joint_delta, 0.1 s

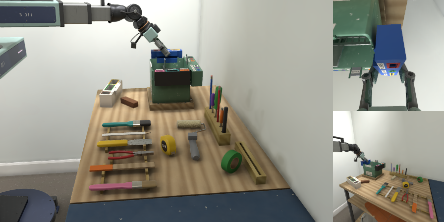R joints -18 87 90 65 -15 -49 -156, 779 194 196, 64 0 -76, 0 100 0, 44. Torso joints 691. Base. Camera 644 -1293 560, 8 91 -41, 100 -9 0

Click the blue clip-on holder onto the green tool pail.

R504497499499502504496490
